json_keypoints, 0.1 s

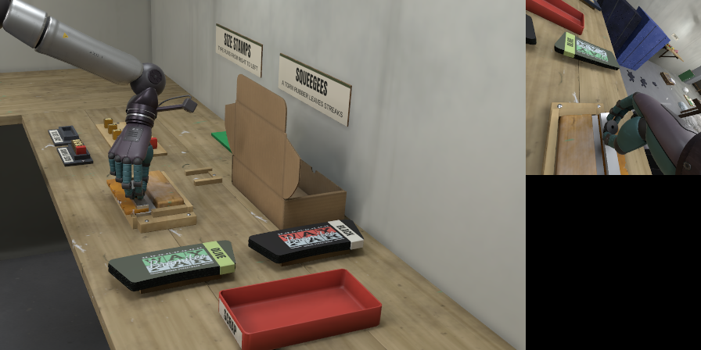R 618 -67 67, 0 1 -100, -31 -95 -1, 21, tips 16 28 124, 24 63 125, 6 64 125, -10 40 66, -22 39 60. Base. Camera 684 -1385 631, 14 92 -37, 99 -13 4
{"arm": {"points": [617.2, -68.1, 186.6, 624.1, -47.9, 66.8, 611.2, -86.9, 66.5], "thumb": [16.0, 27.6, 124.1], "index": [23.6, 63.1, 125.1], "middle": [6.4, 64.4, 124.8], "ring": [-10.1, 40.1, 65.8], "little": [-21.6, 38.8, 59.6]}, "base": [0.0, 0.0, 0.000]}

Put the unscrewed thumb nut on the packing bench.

{"arm": {"points": [616.6, -67.1, 187.6, 612.4, -55.2, 67.7, 620.7, -78.2, 67.6], "thumb": [15.9, 44.2, 120.1], "index": [22.9, 57.9, 123.4], "middle": [6.4, 56.9, 122.7], "ring": [-10.1, 40.1, 62.9], "little": [-20.7, 39.7, 57.6]}, "base": [-0.1, 0.0, 0.000]}
